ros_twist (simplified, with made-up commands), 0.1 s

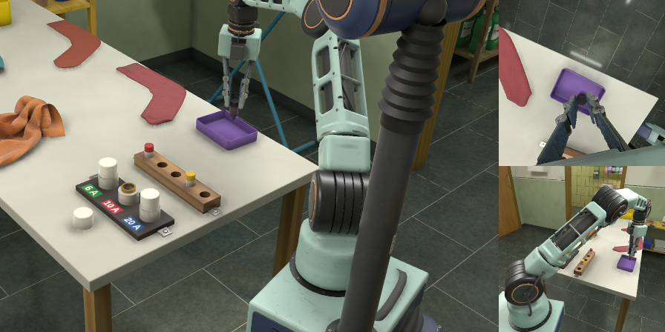R 516 -403 106, 2 -1 -100, -90 -44 -1, 21. Base. Camera -319 921 897, 43 -73 -53, -83 -55 8

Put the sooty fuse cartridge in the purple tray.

twist: {linear: {x: 0.002, y: 0.003, z: -0.020}, angular: {x: 0.00, y: 0.00, z: 0.00}}
gripper: {position: 0.000}
cmd_vel: {linear: {x: 0.000, y: 0.000}, angular: {z: 0.00}}
